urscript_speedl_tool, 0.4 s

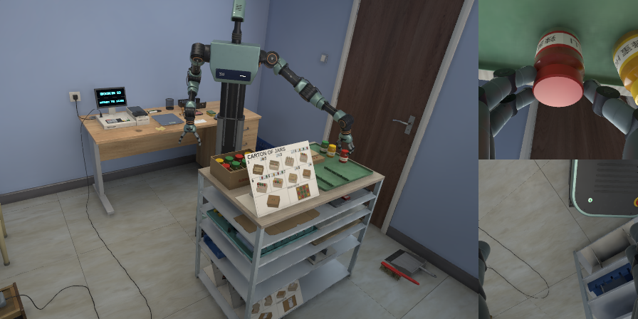R -280 949 2116, 1 100 0, 100 -1 5, 126, tips 0 -75 146, 12 74 147, -12 74 147. L 767 808 1867, 26 94 22, -65 1 76, 43, tips 0 31 145, 12 -28 147, -12 -29 147. Base. Camera 1751, 4 45 89, 100 -9 0

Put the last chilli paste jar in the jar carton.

speedl(in_tool([0.000, 0.000, 0.000, 0.00, 0.00, 0.00]), a=5) # right
rq_move(0) # right
set_thumb([0.000, 0.000, 0.000]) # right
set_index([0.000, 0.000, 0.000]) # right
set_middle([0.000, 0.000, 0.000]) # right
speedl(in_tool([0.000, -0.001, -0.003, 0.00, 0.00, 0.00]), a=5) # left
rq_move(206) # left
set_thumb([0.000, -0.048, -0.018]) # left
set_index([0.000, 0.043, -0.015]) # left
set_middle([0.000, 0.041, -0.014]) # left
set_base([0.000, 0.000, 0.000])
